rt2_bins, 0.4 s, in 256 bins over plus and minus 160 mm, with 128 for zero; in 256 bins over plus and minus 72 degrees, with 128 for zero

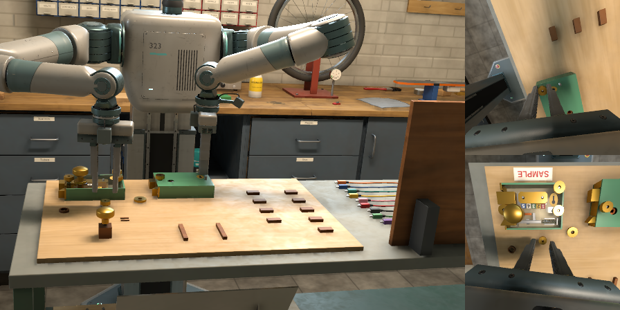R 530 -218 942, 0 0 -100, 15 99 0, 37. L 392 56 944, 0 0 -100, 99 -15 0, 22. Base. Camera 2021 -291 1481, -93 24 -28, 23 97 7

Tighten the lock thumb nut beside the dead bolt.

0 128 128 128 128 128 128 181 128 128 128 128 128 149 180 128 128 128
